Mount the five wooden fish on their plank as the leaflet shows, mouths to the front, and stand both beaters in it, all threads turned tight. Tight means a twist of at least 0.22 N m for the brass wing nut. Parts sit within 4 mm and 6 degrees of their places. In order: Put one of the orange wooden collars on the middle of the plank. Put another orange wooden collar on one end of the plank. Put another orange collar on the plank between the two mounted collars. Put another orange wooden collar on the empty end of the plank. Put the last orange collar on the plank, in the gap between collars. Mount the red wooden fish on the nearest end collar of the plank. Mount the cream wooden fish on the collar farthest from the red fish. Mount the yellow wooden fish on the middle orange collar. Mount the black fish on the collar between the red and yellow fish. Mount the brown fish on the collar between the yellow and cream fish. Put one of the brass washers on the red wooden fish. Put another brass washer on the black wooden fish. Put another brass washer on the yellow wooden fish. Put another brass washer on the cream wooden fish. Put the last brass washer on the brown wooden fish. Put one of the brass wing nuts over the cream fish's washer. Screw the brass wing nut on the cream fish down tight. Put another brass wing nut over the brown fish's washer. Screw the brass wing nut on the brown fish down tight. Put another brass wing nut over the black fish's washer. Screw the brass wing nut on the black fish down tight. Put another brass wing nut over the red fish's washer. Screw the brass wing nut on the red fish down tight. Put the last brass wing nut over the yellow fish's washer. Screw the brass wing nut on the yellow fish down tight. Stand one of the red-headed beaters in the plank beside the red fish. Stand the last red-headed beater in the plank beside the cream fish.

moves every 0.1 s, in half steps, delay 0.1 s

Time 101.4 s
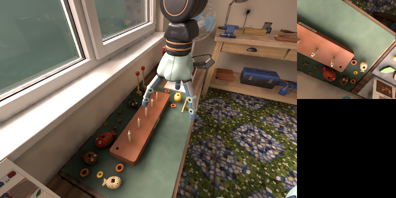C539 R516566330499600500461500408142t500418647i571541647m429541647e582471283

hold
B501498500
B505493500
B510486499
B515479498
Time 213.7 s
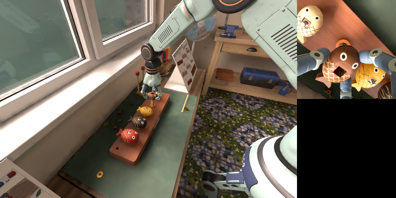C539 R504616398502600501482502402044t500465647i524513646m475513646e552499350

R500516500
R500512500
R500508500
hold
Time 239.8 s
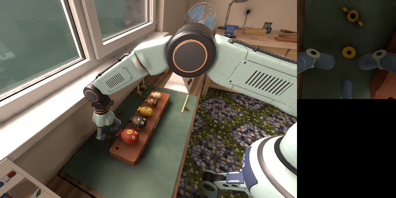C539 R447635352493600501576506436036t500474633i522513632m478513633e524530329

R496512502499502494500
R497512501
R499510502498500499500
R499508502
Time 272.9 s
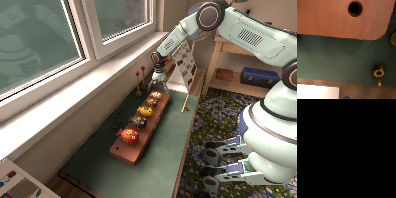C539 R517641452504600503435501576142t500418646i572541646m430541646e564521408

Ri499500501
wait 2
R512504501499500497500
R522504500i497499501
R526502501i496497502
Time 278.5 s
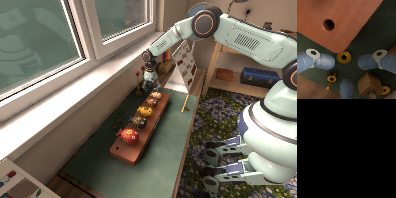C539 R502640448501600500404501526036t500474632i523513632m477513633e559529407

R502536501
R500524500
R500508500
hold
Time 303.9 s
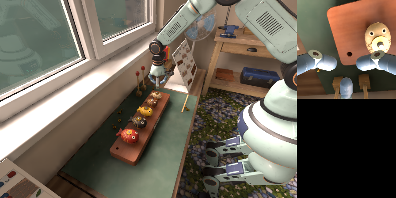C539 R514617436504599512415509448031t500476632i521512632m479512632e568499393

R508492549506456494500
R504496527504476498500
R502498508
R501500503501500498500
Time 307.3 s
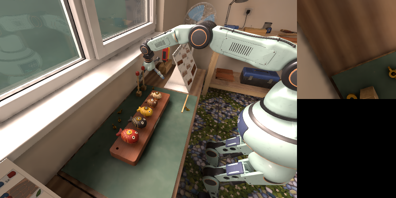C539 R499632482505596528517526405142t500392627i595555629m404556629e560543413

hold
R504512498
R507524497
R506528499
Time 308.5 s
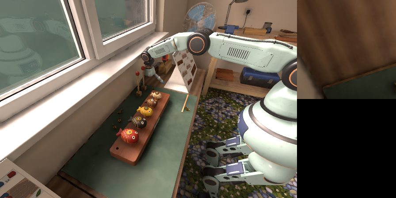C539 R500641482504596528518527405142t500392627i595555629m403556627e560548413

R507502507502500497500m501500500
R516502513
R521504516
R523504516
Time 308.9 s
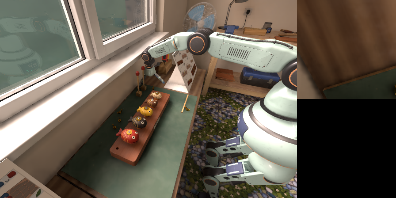C539 R502641484504596528518527405142t500392627i595555629m405554629e561547414

R526504512
R528504512
R528504509
R528504502
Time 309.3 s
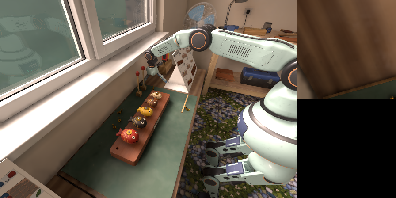C539 R507641487504596528517527405142t500392627i595555629m405554629e563542416

R528504494m500502499
R528504490
R529504488m500503498
R529502488
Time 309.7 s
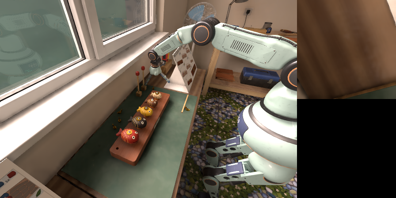C539 R513641485504596528517527405142t500392627i595555629m404554629e564535416

R528502487
R526504486m500503498
R524504482
R520504477m499504497
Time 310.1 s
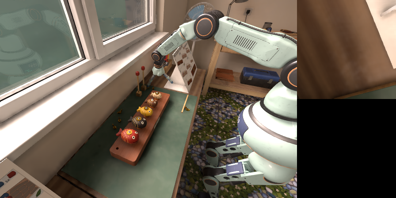C539 R518641483504596528517527405142t500392627i595555629m405554630e566529415

R515504474
R509504472m498504497
R504504472
R503504471m498504497
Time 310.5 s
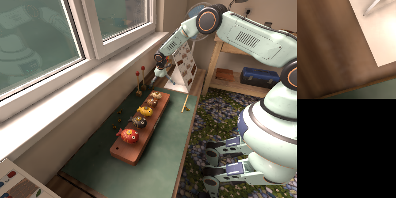C539 R521641477504596528517527405142t500392627i595555629m405555629e566524413

R501502469
R501502469m499502498
R508502474m500501499
R516502477m500500499
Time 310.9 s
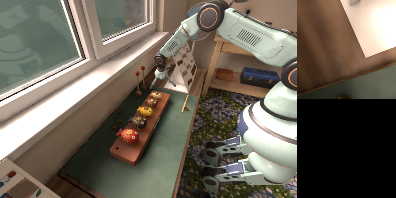C539 R522641471504596529517527405142t500392627i595555629m404557627e565521410

R516502479m500500499
R514502483
R509504489
hold
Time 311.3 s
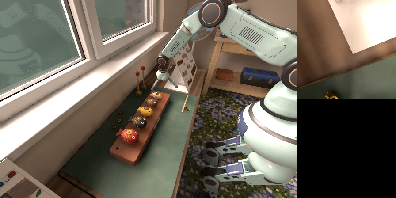C539 R524641467504596528517527405142t500392627i595555629m405554629e566517409

Rm498503497
hold
R500500500m498504497
R497482493499498497500
R492462487497498498500m498503497
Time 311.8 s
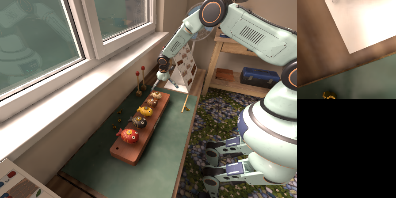C539 R525640466504596528518527405142t500392627i595555629m405556628e566516408

R481456485494496498500m499500500
R476462486491496499500m500498501
R483478493
R494492498
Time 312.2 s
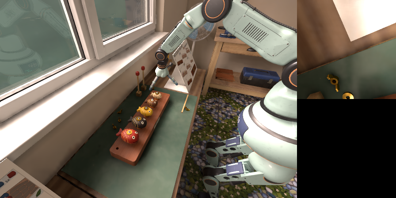C539 R521632463504597524520522405142t500392627i595555629m404556628e567513406

hold
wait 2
Rt500503503i497498503m503498503
Rt500511510i489493509m511494509
Rt500519515i482489514m518490514
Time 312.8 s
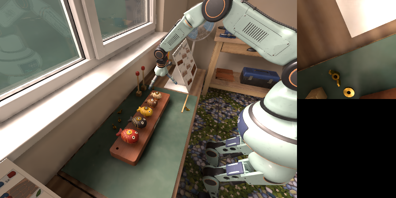C539 R521631463504597523520522405142t500393628i594555630m406554630e567513406

Rt500520514i482489513m521488515
Rt500514510i485491510m516491511
Rt500508505m510494506
hold
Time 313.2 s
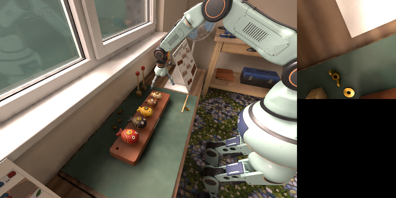C539 R521632463504597523520522405142t500413645i575543645m426543645e567513406

hold
R500498500t500508501i494496501m506497500
R500494500t500514501i489494500m510494500
R498494499i490494500m510494500
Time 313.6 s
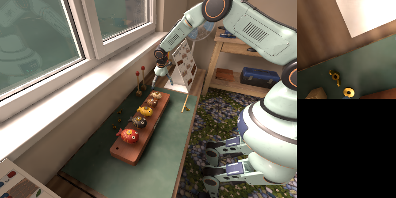C539 R521631463504597523520522405142t500420647i569539647m432539647e567512406

R499492497t500509500i491495500m509495500
R499490497t500506500i490495500m509495500
R499488497t500505500i490495500m509495500
R498488496498500499500t500506500i491495500m509494500
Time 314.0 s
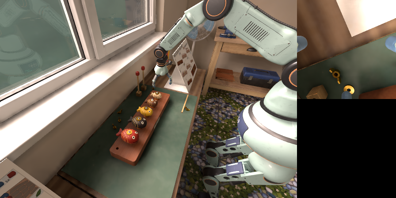C539 R520629463504597523520522405115t500433647i556532647m444532647e567511405

R496488495497498501500t500507500i491494500m509494500
R496488495497498501500t500507500i490494500m509494500
R496488495496498499500t500508500i490494500m510495500
R494490494t500508500i490494498m510495498
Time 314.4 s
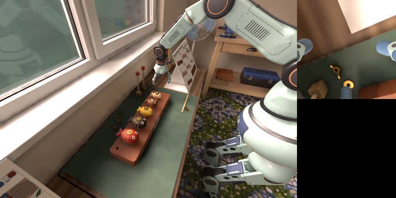C539 R520626462504598522521520404093t500441647i545526647m455526647e568509405

R494494494497500501500t500508500i490494493m510494494
R493496493497500501500t500508499i490494489m510494489
R490496493497498501500t500508500i489494488m511494488
R488498492496498499500t500511494i490495492m510494491
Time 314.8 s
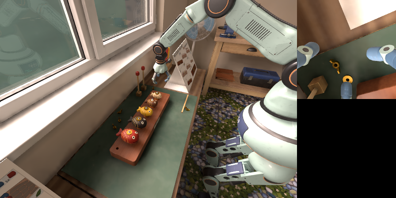C539 R518625460504598519522518404066t500451647i532518639m468518639e567509404

R488500492496498499500t500512491i495497496m508495496
R488504489497498501500t500512488m503498498
R486506488496498502500t500512490i497498499m503499499
R483506489494498501500t500510494
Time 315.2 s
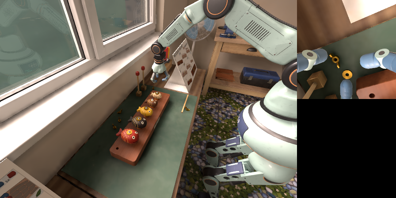C539 R516625458503599517523516404045t500466637i525514633m476514633e566510404

R483508489494498501500t500504501m502499499
R483512489494498501500t500497504i495497498m505497498
R485510490494498501500t500497501i499500500m500499500
R485512490493498500500t500501497m499500501
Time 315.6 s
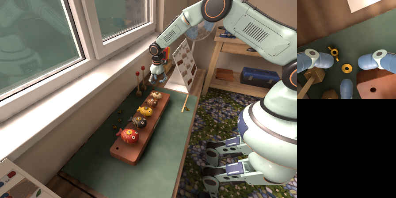C539 R512627455502599513525512404037t500470636i521512632m479512631e565513404

R485514490494498501500t500505496i502501501
R485514490494498501500t500504498
R484514492494498501500
R484516492494498501500
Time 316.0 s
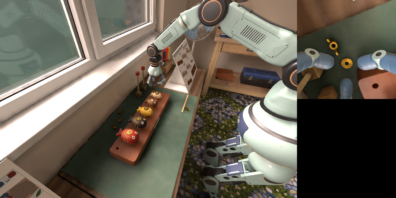C539 R508630453502600508526507404036t500473632i522513633m478513633e563518405

R485514490494496501500
R487514491494496501500
R487514494494498501500
R490514493494498501500
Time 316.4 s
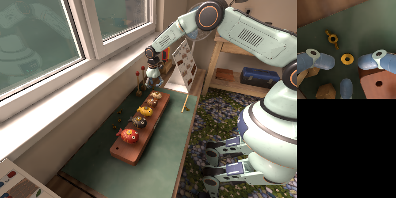C539 R505633451501600504528504404036t500474632i522513633m478513633e561522406

R492514494
R493512496497500501500
R492510497496500502500
R496510499
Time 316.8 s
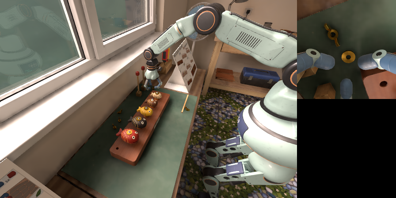C539 R503636450501600501529501404036t500474632i522513633m478513633e560525406

R498510499
R498506499500498500500
R498504499
hold
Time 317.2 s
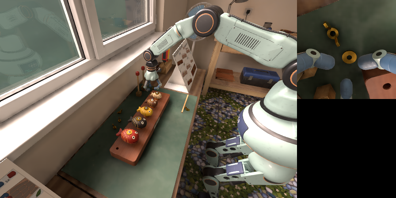C539 R503638450500600500530500405036t500474632i522513633m478513633e560526406

hold
hold
R504516498
R506532494
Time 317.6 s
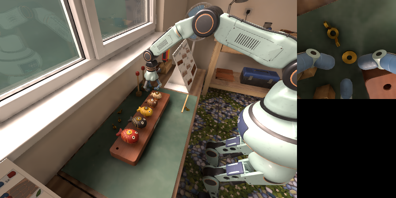C539 R503639449500600500530500405036t500474632i522513633m478513633e560527407

R505538496497500501500
R502534497
R500522500
hold
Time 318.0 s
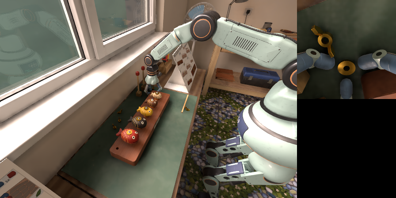C539 R504646449500600499530499405036t500474632i522513632m478513632e559531407

R500502500
Rt500504500i496498500m504498500
hold
Rt500504500
Rt500503500i496498500m504498500
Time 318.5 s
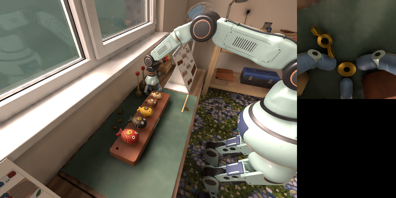C539 R504646449500600499530499405029t500477632i519511632m481511632e559531407

Ri496498500m504498500
Rt500503500i496498500
Rt500503501i496498501m504498501
Rt500503501i496498501m504498501
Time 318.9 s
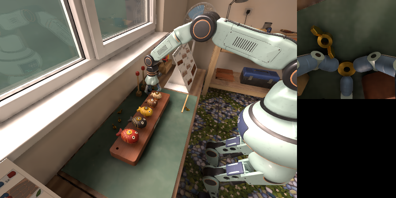C539 R504646449500600499530499405021t500480632i516509632m484509632e559531407

Rt500504500i501500500m499500500
Rt500500499i498499498m502499498
Rt500502497i495497496m504497496
Rt500501498m505497497
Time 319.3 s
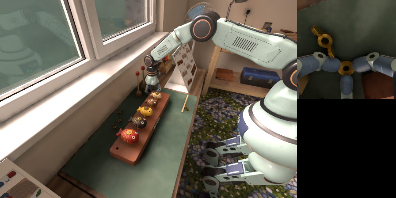C539 R504646449500600499530499405019t500482632i515509632m485509632e559531407

Ri496497498
hold
Ri496498498
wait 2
R500478500500504500500
R501450498500508500500
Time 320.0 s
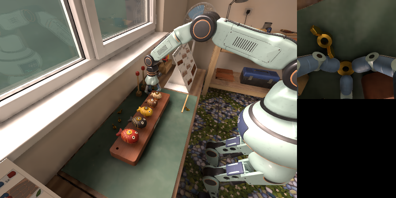C539 R504646449500600499530499404019t500481632i515508632m486508632e559530407

R501420491500516500500
R499404480501524498500t500504498i495497497m505498497
R499402461501528498500
R498412441500528500500
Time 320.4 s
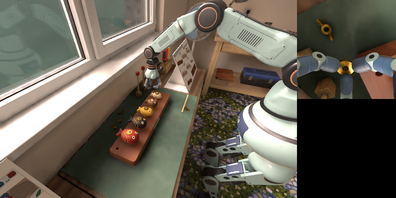C539 R504628445500600500516500401019t500481632i515508632m486508632e563514402

R500432421498528499500
R500448406498530499500
R498468398498528499500
R500482392498528499500
